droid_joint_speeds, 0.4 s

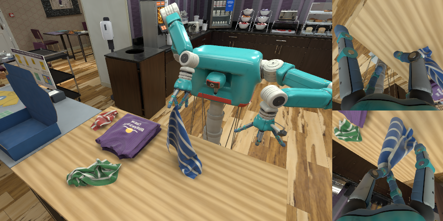R joints 145 30 -130 102 -59 41 172, 484 -67 1153, 43 -1 -90, 13 99 5, 0, tips 0 -7 125, 75 0 122, 0 5 127, -75 0 122. L joints 67 69 -55 112 -88 96 59, 423 294 1054, -1 0 -100, 100 3 -1, 39, tips 0 27 123, 93 0 112, 0 -26 123, -95 0 110. Torso joints 507. Base. Camera 1112 249 1590, -71 -44 -55, -51 86 -2

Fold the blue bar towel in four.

[-0.15, 0.25, -0.17, 0.24, -0.20, -0.36, -0.06, 1.00, 0.000, 0.000, 0.000, 0.000, 0.000, 0.000, 0.000, 0.000, 0.000, 0.000, 0.000, 0.000, 0.00, 0.00, 0.00, 0.00, 0.00, 0.00, 0.00, 0.68, 0.000, 0.000, 0.000, 0.000, 0.000, 0.000, 0.000, 0.000, 0.000, 0.000, 0.000, 0.000, 0.000, 0.000, 0.000, 0.000]
